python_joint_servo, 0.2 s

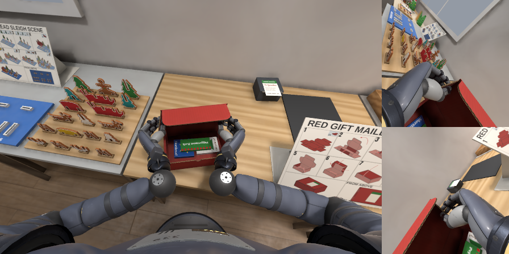R joints 18 32 -72 123 123 93 -11, 468 -116 988, 93 35 -13, 35 -93 1, 4, tips 15 39 122, 21 59 125, 4 59 127, -12 57 121, -27 69 109. L joints 11 28 -65 123 118 89 -16, 462 108 992, 93 -34 -12, -34 -94 0, 0, tips 17 -37 123, 21 -50 124, 3 -51 126, -12 -52 120, -27 -67 109. Torso joints 750. Base. Head 0 56. Camera 119 -2 1450, 57 0 -82, 0 -100 0
right.servo_j([0.322, 0.564, -1.255, 2.149, 2.140, 1.630, -0.199])
right.gripper.move(0.004)
right.move_thumb(0.015, 0.039, 0.122)
right.move_index(0.021, 0.059, 0.125)
right.move_middle(0.004, 0.059, 0.127)
right.move_ring(-0.012, 0.057, 0.121)
right.move_little(-0.027, 0.069, 0.109)
left.servo_j([0.192, 0.491, -1.129, 2.153, 2.060, 1.556, -0.272])
left.gripper.move(0.000)
left.move_thumb(0.017, -0.037, 0.123)
left.move_index(0.021, -0.050, 0.124)
left.move_middle(0.003, -0.051, 0.126)
left.move_ring(-0.012, -0.052, 0.120)
left.move_little(-0.027, -0.067, 0.109)
torso.move(0.750)
base.move(0.000, 0.000, 0.000)
head.move(0.000, 0.969)

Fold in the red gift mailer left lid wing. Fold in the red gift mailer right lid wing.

right.servo_j([0.288, 0.563, -1.290, 2.132, 2.095, 1.617, -0.156])
right.gripper.move(0.000)
right.move_thumb(0.016, 0.046, 0.120)
right.move_index(0.021, 0.050, 0.122)
right.move_middle(0.005, 0.043, 0.119)
right.move_ring(-0.012, 0.056, 0.121)
right.move_little(-0.027, 0.068, 0.109)
left.servo_j([0.157, 0.498, -1.163, 2.122, 2.012, 1.551, -0.215])
left.move_thumb(0.016, -0.049, 0.118)
left.move_index(0.020, -0.044, 0.120)
left.move_middle(0.005, -0.041, 0.120)
left.move_ring(-0.013, -0.051, 0.121)
torso.move(0.749)
